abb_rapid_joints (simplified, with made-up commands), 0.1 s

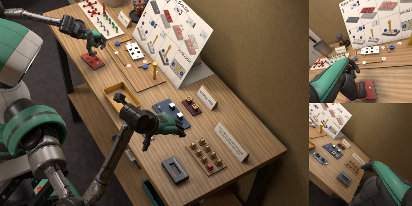R joints -48 77 107 112 95 -99 10, 364 -471 262, 0 0 -100, 100 0 0, 96, tips 15 -12 123, 21 106 124, 4 106 125, -13 107 122, -28 104 102. L joints 109 66 -93 122 61 -70 83, 534 186 62, 5 -24 -97, -96 -28 2, 15, tips 17 -26 106, 17 -69 108, 6 -44 74, -10 -40 66, -21 -39 59. Torso joints 178. Base. Camera -128 -1064 1292, 41 52 -75, 79 -61 1
T_ROB_R: MoveAbsJ [-48.0,77.4,107.2,111.7,95.3,-99.0,9.8], v10, fine, tool0;
T_ROB_R: g_MoveTo 96.0;
T_ROB_R: Set_thumb [14.9,-12.0,123.1];
T_ROB_R: Set_index [21.1,105.6,124.2];
T_ROB_R: Set_middle [3.9,106.3,125.3];
T_ROB_R: Set_ring [-12.5,106.7,121.6];
T_ROB_R: Set_little [-28.2,104.3,102.2];
T_ROB_L: MoveAbsJ [108.5,65.6,-93.4,122.4,61.1,-69.8,83.5], v10, fine, tool0;
T_ROB_L: g_MoveTo 15.1;
T_ROB_L: Set_thumb [16.9,-26.1,106.5];
T_ROB_L: Set_index [17.3,-68.6,107.7];
T_ROB_L: Set_middle [6.1,-43.7,74.2];
T_ROB_L: Set_ring [-9.6,-40.3,65.7];
T_ROB_L: Set_little [-21.4,-39.3,59.3];
Set_torso [178.0];
Set_base [0.0,0.0,0.0];

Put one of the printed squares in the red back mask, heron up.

T_ROB_L: MoveAbsJ [107.7,50.6,-93.3,115.1,56.3,-84.2,104.0], v600, fine, tool0;
T_ROB_L: g_MoveTo 15.8;
T_ROB_L: Set_thumb [16.8,-23.8,106.2];
T_ROB_L: Set_index [17.3,-65.7,107.7];
T_ROB_L: Set_middle [6.1,-43.7,75.1];
T_ROB_L: Set_ring [-9.6,-40.3,66.7];
T_ROB_L: Set_little [-21.4,-39.3,60.3];
Set_base [0.0,-0.1,0.0];
